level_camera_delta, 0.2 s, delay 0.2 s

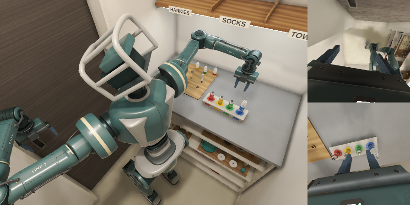R 452 750 714, 0 100 0, 77 0 -64, 44. L -592 692 382, 0 100 0, 72 0 70, 110. Base. Camera 943, -7 76 64, 100 9 0

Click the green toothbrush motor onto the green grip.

R469514598501500500500 L500500500 B500500500
